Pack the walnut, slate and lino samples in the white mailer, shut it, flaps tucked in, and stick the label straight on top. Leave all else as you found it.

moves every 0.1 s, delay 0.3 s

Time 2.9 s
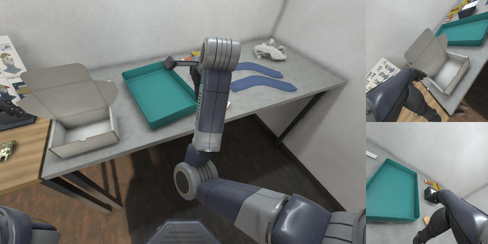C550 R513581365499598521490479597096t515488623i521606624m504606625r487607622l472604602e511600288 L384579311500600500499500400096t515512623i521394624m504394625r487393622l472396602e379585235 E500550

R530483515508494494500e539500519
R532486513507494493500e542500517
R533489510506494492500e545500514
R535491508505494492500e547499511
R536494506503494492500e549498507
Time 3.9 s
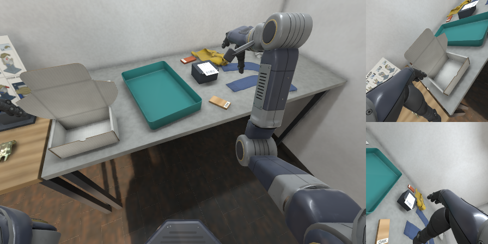C550 R548567381516588544460465584096t515488623i521606624m504606625r487607622l472604602e557599305 L384579311500600500499500400096t515512623i521394624m504394625r487393622l472396602e378585235 E500550

R540516490495495494500e545497482
R539518488495496495500e542498478
R538520486494496497500e540497475
R537521483493496498500e537497473
R536521480493497499500e533497472
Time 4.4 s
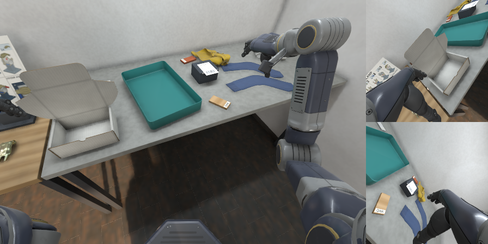C550 R567572379524588542447476581096t515488623i521606624m504606625r487607622l472604602e583598299 L384579311500600500499500400096t515512623i521394624m504394625r487393622l472396602e378585235 E500550

R534521479493498500500e529497471
R532520478493498501500e526497471
R529519477493498501500e522497472
R526518477494499502500e519497472
R524517478494500503500e516497473
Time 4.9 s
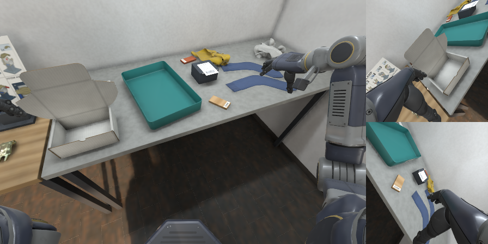C550 R587584369526591533440488580096t515488623i521606624m504606625r487607622l472604602e603597283 L384579311500600500499500400096t515512623i521394624m504394625r487393622l472396602e378585235 E500550

R521516478495500503500e514497475
R518514479496499503500e511498477
R515512481496500503500e508498480
R513510483496500503500e507497483
R510508486497500503500e505498485
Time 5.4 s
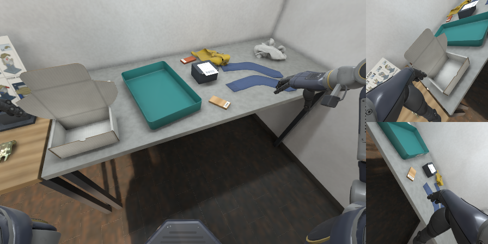C550 R603596356521595521439496579096t515488623i521606624m504606625r487607622l472604602e613595267 L384579312500600500499500400096t515512623i521394624m504394625r487393622l472396602e378585235 E500550

R507506489498501503500e504499488
R505505491e503499492
R504503494499500501500e502499495
hold
hold
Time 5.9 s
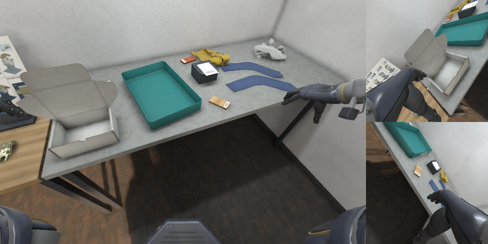C550 R609602347516598516439497579096t515488623i521606624m504606625r487607622l472604602e616595257 L384579312500600500499500400096t515512623i521394624m504394625r487393622l472396602e378585235 E500550

R500499499
hold
hold
R500499498
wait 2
R500499499
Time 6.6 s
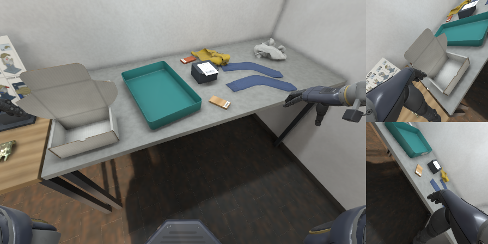C550 R610602346515598515439497579096t515488623i521606624m504606625r487607622l472604602e617594256 L384579312500600500499500400096t515512623i521394624m504394625r487393622l472396602e378585235 E500550

R500496499e500497501 L500497499e500497500
R500490499e500490500 L500490499e500490500
R500482499e500483500 L500482499e500483501
R501476499e500478501 L500476499e499478501
R500474499e501476502 L500474499e499475502
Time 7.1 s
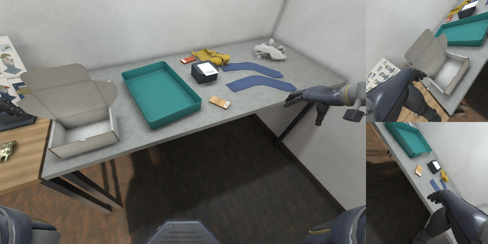C550 R610602345515598515439497579096t515488623i521606624m504606625r487607622l472604602e617595256 L384579312500600500499500400096t515512623i521394624m504394625r487393622l472396602e378586235 E500550

R500476499e501477501 L501476499e499477501
R500479499e500480501 L501479499e500480500
R500484499e499483499 L500485499e502484499
R500492499e498490498 L500493499e502492498
hold
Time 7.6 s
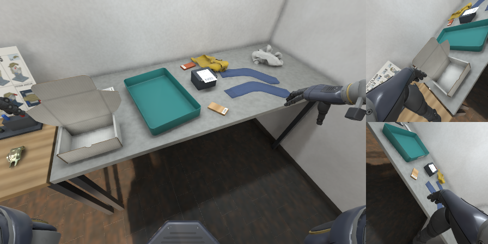C550 R610600345515598515439497579096t515488623i521606624m504606625r487607622l472604602e617593256 L384577312500600500499500400096t515512623i521394624m504394625r487393622l472396602e377584236 E500550

hold
hold
R500499499
hold
B501500503
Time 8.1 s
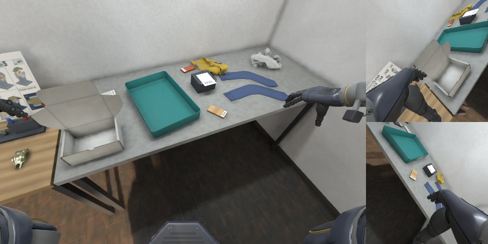C550 R610602345515598515439497579096t515488623i521606624m504606625r487607622l472604602e617595256 L384579312500600500499500400096t515512623i521394624m504394625r487393622l472396602e378586235 E500550

B504499510
B507499518
B511498526
B514498533
B516498540
B518498546
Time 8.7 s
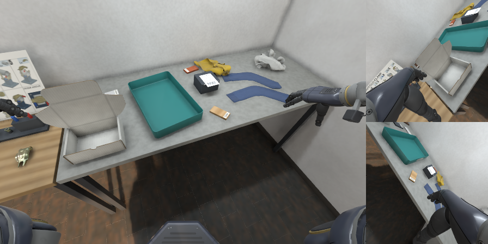C550 R610602346515598515439497579096t515488623i521606624m504606625r487607622l472604602e617595256 L384579312500600500499500400096t515512623i521394624m504394625r487393622l472396602e378585236 E500550

B521497552
B523497557
B525497563
B527497568
B529497572
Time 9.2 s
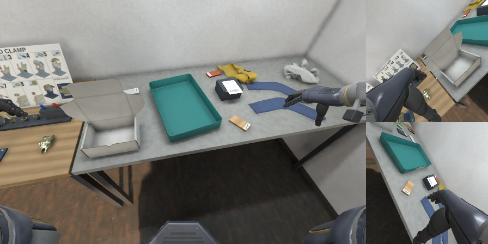C550 R610602346515598515439497579096t515488623i521606624m504606625r487607622l472604602e617595256 L384579312500600500499500400096t515512623i521394624m504394625r487393622l472396602e378585235 E500550

B530497574
B531497577
B532497579
B533497581
B533496581
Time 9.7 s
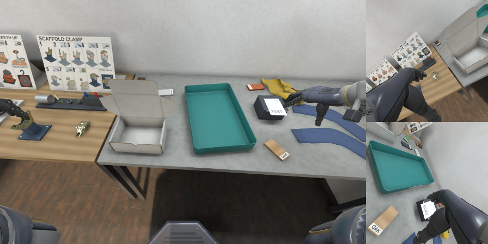C550 R610602345515598515439497579096t515488623i521606624m504606625r487607622l472604602e617594256 L384579312500600500499500400096t515512623i521394624m504394625r487393622l472396602e378585235 E500550

L499500499 B532496581
B532497579
B531497578
B530497575
B529497572
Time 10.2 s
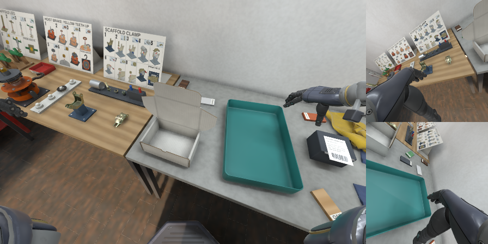C550 R610602345515598514439497579096t515488623i521606624m504606625r487607622l472604602e617594255 L384579312500600500499500400096t515512623i521394624m504394625r487393622l472396602e378585235 E500550

B528497568
B526497564
B523497559
B521497554
B519498548
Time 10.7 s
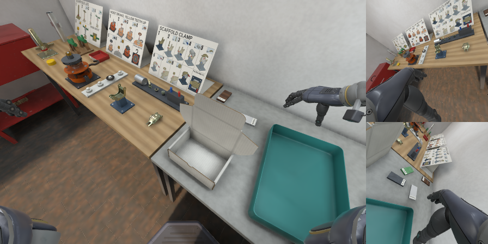C550 R610602345515598514439497579096t515488623i521606624m504606625r487607622l472604602e617594256 L384579312500600500499500400096t515512623i521394624m504394625r487393622l472396602e378585235 E500550

B517498541
B514498534
B511498527
B507499520
B504499512
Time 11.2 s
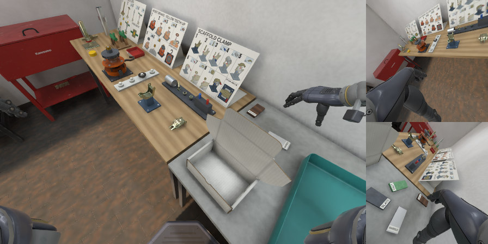C550 R610602345515598515439497579096t515488623i521606624m504606625r487607622l472604602e617594255 L384579311500600500499500400096t515512623i521394624m504394625r487393622l472396602e378585235 E500550

hold
hold
hold
hold
hold
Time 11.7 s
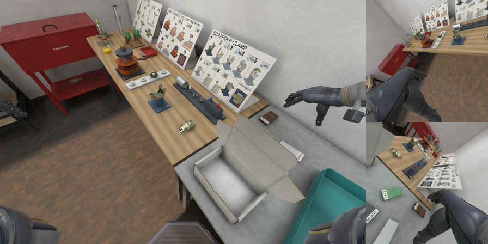C550 R610602345515598515439497579096t515488623i521606624m504606625r487607622l472604602e617594255 L384579311500600500499500400096t515512623i521394624m504394625r487393622l472396602e378585235 E500550

R500505506t500508501i500492501m500492500r500492500l500494503
R501512513500501500500t500512501i500488501m500488500r500488500l500491505
R502523525t500512501i500487501m500488500r500488500
R502532536500501500500t500512500i500489500m500488500r500488500l501494503
R502536542501502500500t500504500i500498500m500499500r500494500l501494502
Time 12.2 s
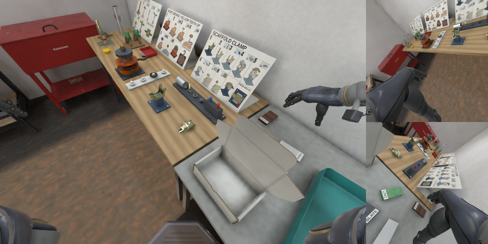C550 R610603347515598515439497579096t515490624i521603625m504604625r488605622l472603603e617595256 L384579312500600500499500400096t515512623i521394624m504394625r487393622l472396602e378585235 E500550

R503537544501502499500t500514500i500494500m500497500r500495500l501494502
R502537542501502499500t500502500i500500499m500499500e489497529
R502534539t500512500i500494500m500495500e489495528
R502525529501501500500t500497500i500499500
R502515518501501500500i500500501l499502499
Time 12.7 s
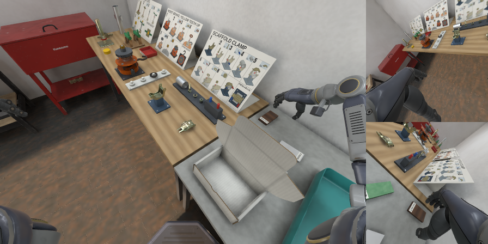C550 R612621366515598514442498581068t515507625i521589626m504591625r488589622l473588609e612596268 L384579312500600500499500400096t515512623i521394624m504394625r487393622l472396602e378585235 E500550

R501506508i500502500
hold
Rl499502499
Rl499504499
R500500499l500502499
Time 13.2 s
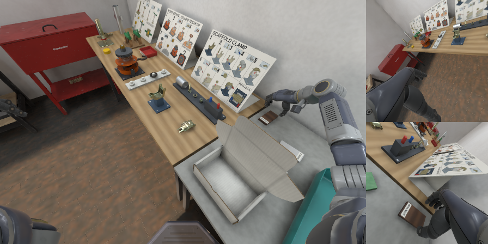C550 R613633380515598514443497582063t515509625i521586626m504587625r488587622l474585610e607594279 L384579311500600500499500400096t515512623i521394624m504394625r487393622l472396602e378585235 E500550

R500503500l500502499
R500508500l499503499
R500514500500501500500
R500519500
R500519500l500502499
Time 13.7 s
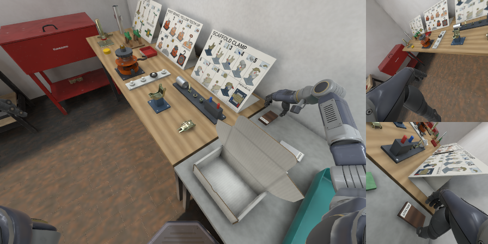C550 R613633380515598514443497582064t515508625i521587626m504587625r488587622l474584610e607595279 L384579311500600500499500400096t515512623i521394624m504394625r487393622l472396602e378585235 E500550

R500517499l500502499
R500515499
R500512499l499502499
R500509499
R500506499t500503500i500496500m500496500r500496500l499503499
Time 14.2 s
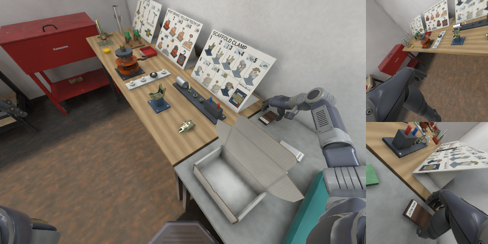C550 R612642381516598514444497583064t515508625i521587626m504587625r488587622l473585610e605598279 L384579311500600500499500400096t515512623i521394624m504394625r487393622l472396602e378585235 E500550

Rt500511500i500488500m500488500r500488500l499496498
Ri500488500m500488500r500488500
Rt500510500i500495500m500495500r500495500l499495498
Rt501500500r500495500
Rt501511498i500494499m500497499l500495500
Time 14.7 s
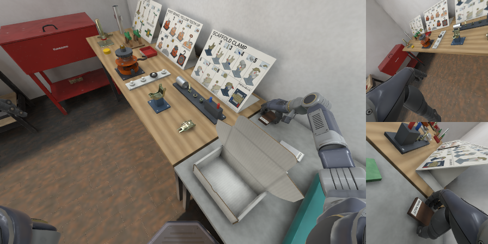C550 R613648381516598514444497583056t515510625i521582626m504582626r488582622l473583611e603599279 L384579312500600500499500400096t515512623i521394624m504394625r487393622l472396602e378585235 E500550

Rt502522496i500488498m500493498
Rt503530493i499484497m500491498
Rt502528493 L501500499t500496501i500504501m500504500r500504500l500503502
R500495499t502529492i499481496m500488497r500496500l500497500 L505501503500502499500t500489501i500512501m500512500r500512500l500509505
R500490499t502528493 L510504509500504499500t500489501i500513501m500512500r500512500
